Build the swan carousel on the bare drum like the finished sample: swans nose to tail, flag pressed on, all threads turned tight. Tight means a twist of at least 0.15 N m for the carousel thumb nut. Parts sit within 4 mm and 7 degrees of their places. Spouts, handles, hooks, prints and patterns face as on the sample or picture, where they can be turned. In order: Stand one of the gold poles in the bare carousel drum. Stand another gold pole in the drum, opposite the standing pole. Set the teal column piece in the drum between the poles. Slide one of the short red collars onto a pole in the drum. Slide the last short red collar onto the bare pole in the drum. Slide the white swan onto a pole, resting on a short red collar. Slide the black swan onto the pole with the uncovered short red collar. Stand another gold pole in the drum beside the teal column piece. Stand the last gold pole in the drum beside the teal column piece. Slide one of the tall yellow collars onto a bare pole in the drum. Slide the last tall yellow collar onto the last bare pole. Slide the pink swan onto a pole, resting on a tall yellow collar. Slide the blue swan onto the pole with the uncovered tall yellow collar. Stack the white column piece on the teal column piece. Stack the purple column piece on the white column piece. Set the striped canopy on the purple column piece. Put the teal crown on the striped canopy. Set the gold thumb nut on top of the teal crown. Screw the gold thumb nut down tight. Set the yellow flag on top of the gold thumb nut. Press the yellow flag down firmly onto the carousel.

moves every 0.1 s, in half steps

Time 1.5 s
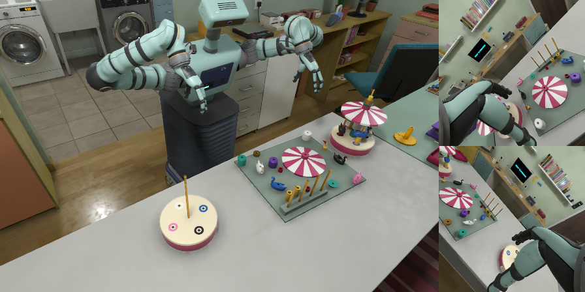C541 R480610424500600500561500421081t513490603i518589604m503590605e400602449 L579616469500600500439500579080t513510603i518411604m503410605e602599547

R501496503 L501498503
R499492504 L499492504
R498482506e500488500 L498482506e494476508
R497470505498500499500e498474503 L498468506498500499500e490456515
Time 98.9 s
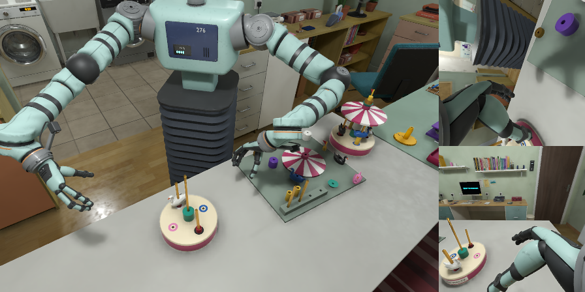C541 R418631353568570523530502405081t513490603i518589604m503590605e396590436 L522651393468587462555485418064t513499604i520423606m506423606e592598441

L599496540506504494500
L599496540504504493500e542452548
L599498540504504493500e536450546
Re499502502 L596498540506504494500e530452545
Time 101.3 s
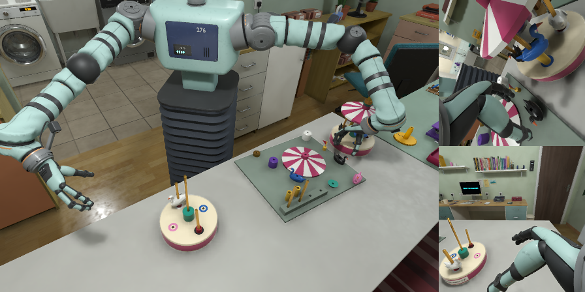C541 R418631354568570523530502405081t513490603i518589604m503590605e396589436 L618661432482596479543488410064t513499604i520423606m506423606e610576475

hold
L498504503
L495512504e501522506
L495522504e500540507
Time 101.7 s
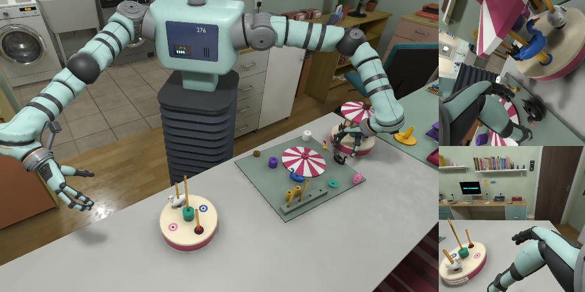C541 R418631354567570523530502405081t513490603i518589604m503590605e396590436 L618663432482596479543488410064t513499604i520423606m506423606e610578475

L498534503e497552508
L501538503e495556504
L499538502t500497500i500501500m500503500e493550500
L498530503t500494500i500503500m500505500
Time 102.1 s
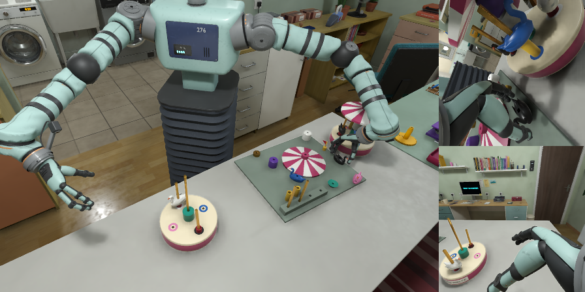C541 R418631354567570523530502405081t513490603i518589604m503590605e396590436 L618672432481596479543488410062t513498604i520423606m506424606e609589476

L498520503
L498510503t500495500i500503500m500505500
L499502502t500495500i500504500m500505500
Lt500495500m500505500
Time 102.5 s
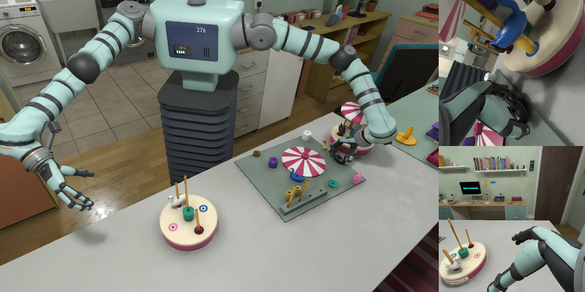C541 R418631354568570522530502405081t513490603i518589604m503590605e396590436 L618675432481596479543488410051t513492604i520426606m506430606e608592476

Lt500495500i500504500m500505500
Lt500496500i500504500m500505500
Lt500501500i500504500m500500499
Li500504500
Li500504500
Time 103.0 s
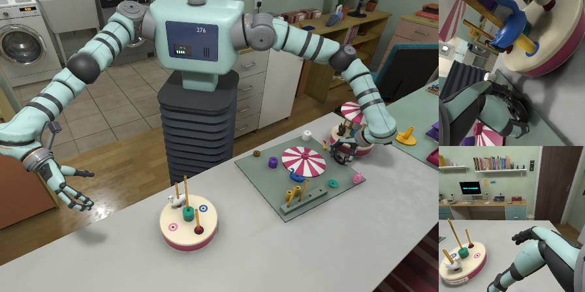C541 R418631354568570523530502405081t513490603i518589604m503590605e396590436 L618675432482596479543488410048t513491604i520431606m506431605e608592476

Lt500499500i500499500
Lt500494500i500501500m500502500
Lt500490500i500503500m500504500
hold
L498490503i499505499m500505499
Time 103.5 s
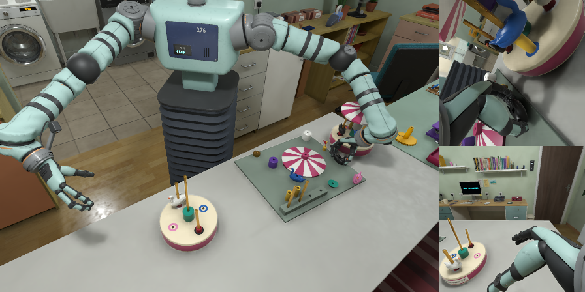C541 R418631354568570523530502405081t513490603i518589604m503590605e396590436 L618674432482596479543488410044t513489605i520431606m506432605e608592476

L498478503
L489454498500496500500t501493499
L473426489500490500500t501492499m500504500
L455410477500484500500
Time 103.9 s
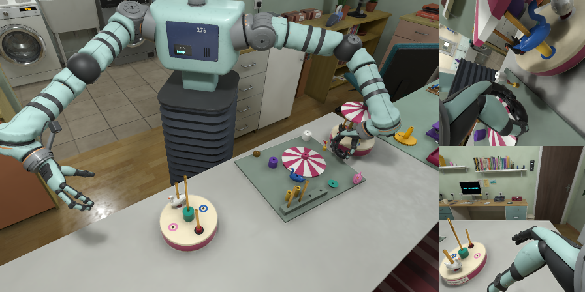C541 R418631354567570523530502405081t513490603i518589604m503590605e396590436 L614663430483596477547488413044t513489605i520432605m505433605e610584477

L441412470500480500500
L433416464499476502500
L431418463501474503500e497454498
L429420462501472503500e500484507
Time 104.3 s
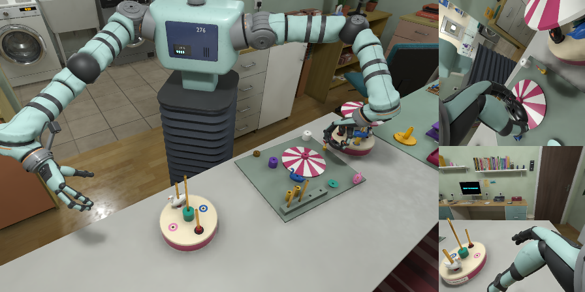C541 R418631354568570523530502405081t513490603i518589604m503590605e396589435 L600645421488596475562488423044t513489605i520432605m505433605e610568476

Re500500500 L426424460499472502500e502502508
L421440456499468502500e500508493
L413464451499466502500e499514480
Re500500500 L405482448499464502500e496526471
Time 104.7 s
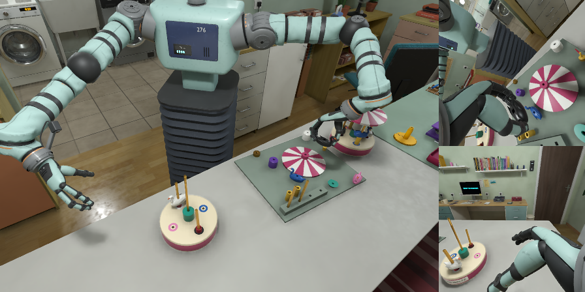C541 R418631354568570522530502405081t513490603i518589604m503590605e397589435 L582635410495596473579487440044t513489605i520432605m505433605e610569475

L403490444499462502500e494532462
L403494444499462502500
L401496443499462502500
L403496444499464502500
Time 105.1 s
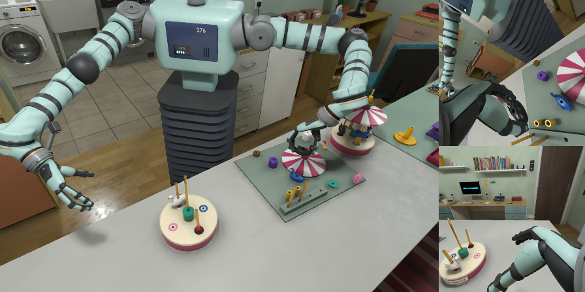C541 R418631353567570523530502405081t513490603i518589604m503590605e395590436 L562635397503596473593487464044t513489605i520432605m505433605e608576466

L402496446499464502500
L400496445496462502500
L398496443496462502500
L401494443499464502500
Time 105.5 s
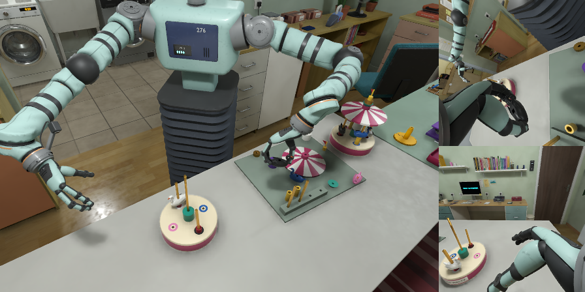C541 R418631353567570522530502405081t513490603i518589604m503590605e395590436 L541635384510596474599488491044t513489605i520432605m505433605e602586453

L401494443499464502500
L401496443497462501500
L400496445497462501500
L400496445497464501500
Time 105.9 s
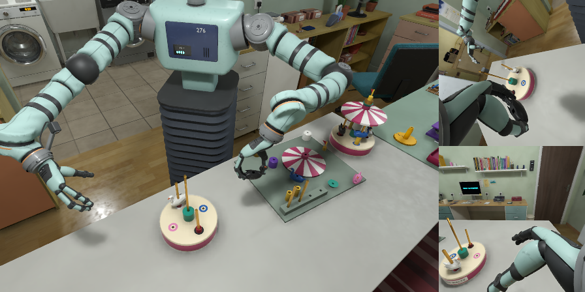C541 R418631353567570522530502405081t513490603i518589604m503590605e395590436 L520635371517596478597488519044t513489605i520432605m505433605e590593437

L401496443497464501500
L401496443497462501500
L401496443497462501500
L402494446497464501500
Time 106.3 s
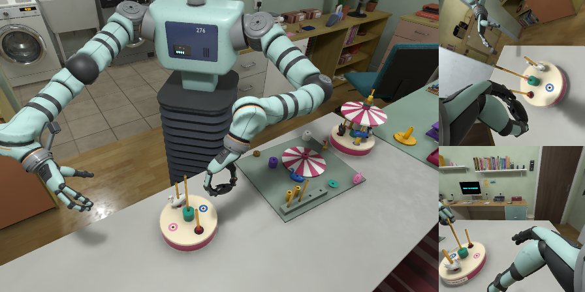C541 R418631353568570522530502405081t513490603i518589604m503590605e395590436 L500635358522596483588488546044t513489605i520432605m505433605e571596422

L406494446498466499500
L424502459498472499500
L452514475497482501500
L476516489497490501500
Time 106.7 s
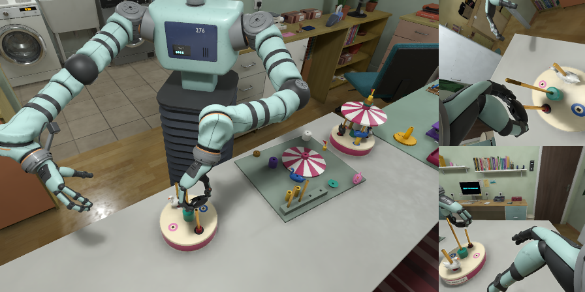C541 R417631353568570523530502405081t513490603i518589604m503590605e395590436 L486638350525596488579487561044t513489605i520432605m505433605e552596415

hold
hold
hold
hold
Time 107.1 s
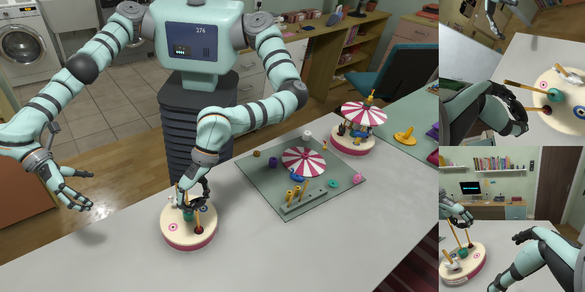C541 R418631353568570523530502405081t513490603i518589604m503590605e395590436 L485638350525596487578488561044t513489605i520432605m505433605e551597414

L497498501496500499500
L494500498490500501500
L494502498487502501500
L496504499
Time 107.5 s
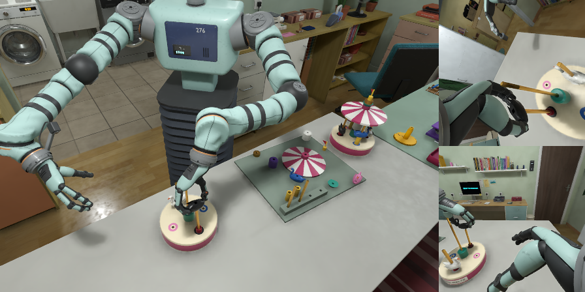C541 R418631353568570523530502405081t513490603i518589604m503590605e395590436 L484639349525595481579492561044t513489605i520432605m505433605e551598415

L499506502496500499500
L499506502497500501500
L501506503
L501506503
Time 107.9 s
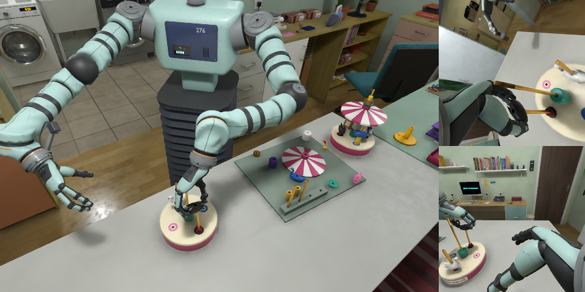C541 R418631353568570523530502405081t513490603i518589604m503590605e395590436 L484641349525595479579493562044t513489605i520432605m505433605e551599415

L501504503
L501506503
L501496503
hold
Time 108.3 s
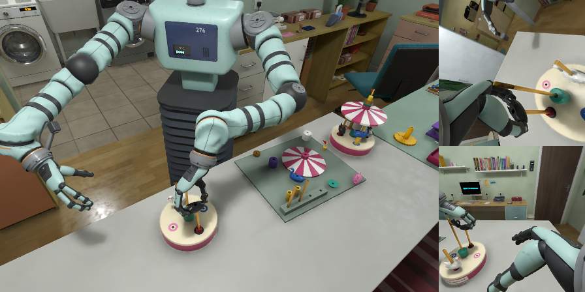C541 R418631354568570522530502405081t513490603i518589604m503590605e395590436 L484641349525595479579493561044t512489604i520432605m505433605e551599415

hold
hold
hold
L501498503
L501494503
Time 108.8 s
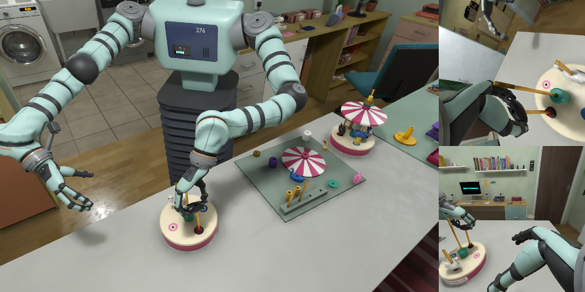C541 R418631353568570523530502405081t513490603i518589604m503590605e395590436 L484641349525595479579493561044t512489604i520432605m505433605e551599415

L501484503
L502482501
hold
L501494503
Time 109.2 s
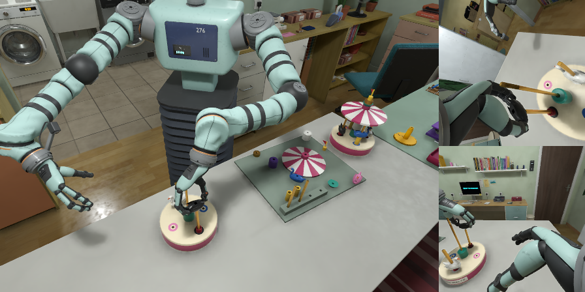C541 R418631353568570523530502405081t513490603i518589604m503590605e395590436 L484639349525595479579493561044t513489604i520432605m505433605e551598415

hold
hold
L501500503503500499500
L503502502506498499500
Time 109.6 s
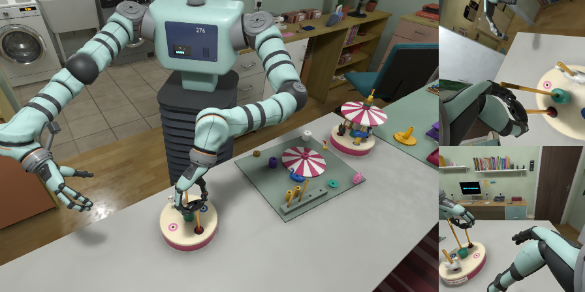C541 R418631353568570523530502405081t513490603i518589604m503590605e395590436 L484639349525595481578492562044t513489604i520432605m505433605e551598415

L503504502506498499500
L503506502
L501506503
L501506503
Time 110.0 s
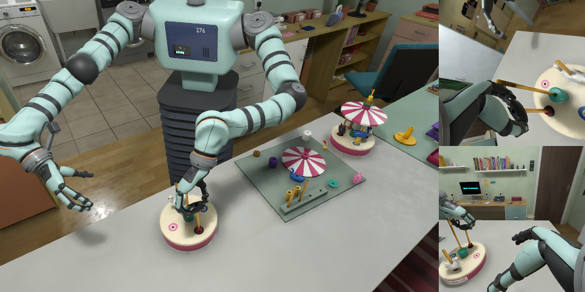C541 R418631353568570523530502405081t513490603i518589604m503590605e395590436 L485641349525595483578490562044t513489604i520432605m505433605e550598415

L501504503
hold
L501498503
hold
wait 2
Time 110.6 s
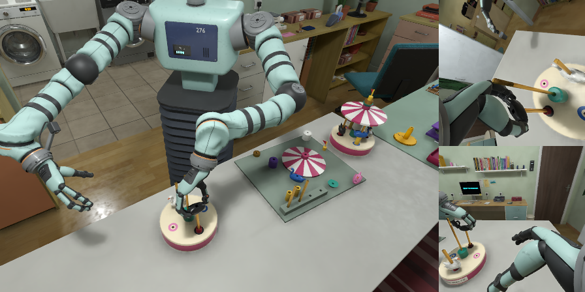C541 R418631353568570523530502405081t513490603i518589604m503590605e395590436 L485642349525595483578490562044t513489604i520432605m505433605e550599415

L501504503t501493500i500503501m500503499
L501512503t501494499i500502500
L502526504t501495499i500502500m500502499
L502538504t500496500
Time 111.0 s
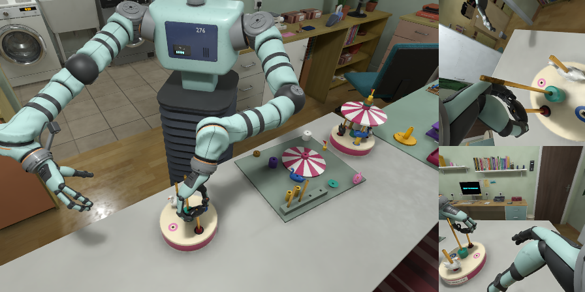C541 R418631353568570523530502405081t513490603i518589604m503590605e395590436 L485646349525595483578490562044t513489604i520432605m505433605e550601416

L502548504
L504554505
L502550504m500501500
L502540504
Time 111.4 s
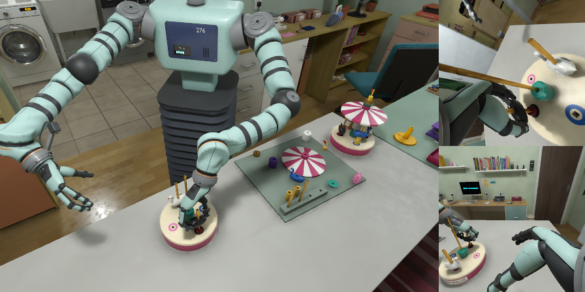C541 R418631353568570523530502405081t513490603i518589604m503590605e395590436 L485658349525595483578490562045t513490605i520432605m505433605e549606418

L502528504t501496500
L501520506t500497500i500501500
L499510504t500499500m500501500
Lt500501500i500499500m500499500
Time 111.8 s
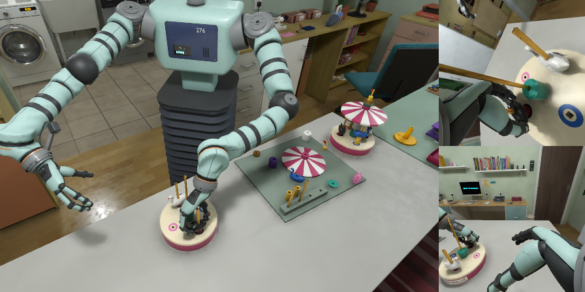C541 R418631353568570523530502405081t513490603i518589604m503590605e395590436 L485662350525595483578490562045t513490605i520431605m505433605e548609419

Lt500502500
Lt500502500i500498500m500498500
Lt500503500i500497500m500497500
Lt500506500i500494500m500493500
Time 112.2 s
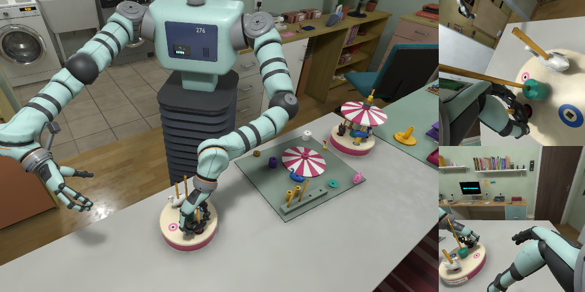C541 R418631353568570523530502405081t513490603i518589604m503590605e395590436 L485662350525595483578490562050t513493605i520429605m505430605e548609419

Lt500506500i500493500m500492500
hold
L502492501
L502482501
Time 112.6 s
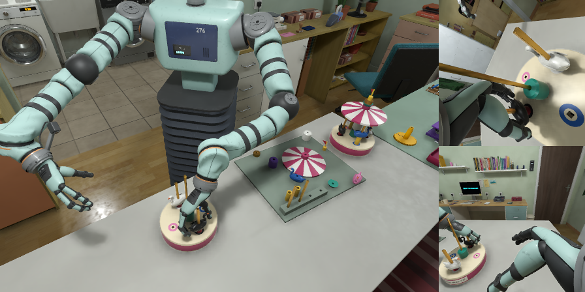C541 R418631353568570523530502405081t513490603i518589604m503590605e395590436 L486662350525595483578490562062t513498605i520423605m505423605e548608419

L501462503
L499438504
L499424504
L501418503
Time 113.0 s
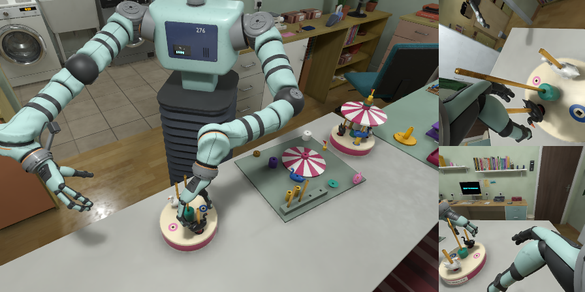C541 R418631353568570523530502405081t513490603i518589604m503590605e395590436 L485648350525595483578491562062t513498605i520423605m505423605e550604417

L501432503
L501454503
L501474503
L502488501
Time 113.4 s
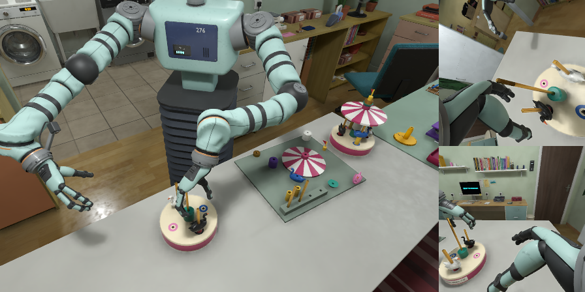C541 R418631353568570523530502405081t513490603i518589604m503590605e395590436 L486640350525595483578490562062t513498605i520423605m505423605e552599415

hold
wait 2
Lt500501500i499499500m500502500
Lt500504500i497496500m499516496
Lt500508500i495491500m499532482
